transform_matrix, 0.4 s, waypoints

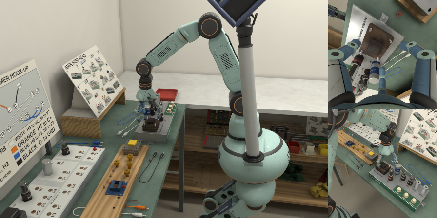R 416 66 978, 0 0 -100, 99 10 0, 93, tips 0 -62 147, 44 26 146, -44 26 146. Base. Camera -87 1375 1668, 27 -86 -42, -96 -29 -1
matrix: -0.101 0.995 0.003 0.416 0.995 0.101 0.003 0.066 0.003 0.003 -1.000 0.978; gripper: 0.093; thumb: 0.000 -0.062 0.147; index: 0.044 0.026 0.146; middle: -0.044 0.026 0.146
base: 0.000 0.000 0.000

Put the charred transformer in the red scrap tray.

matrix: -0.100 0.995 0.003 0.417 0.995 0.100 0.006 0.066 0.005 0.003 -1.000 0.978; gripper: 0.096; thumb: 0.000 -0.070 0.147; index: 0.043 0.025 0.146; middle: -0.042 0.025 0.146
base: 0.000 0.000 -0.001
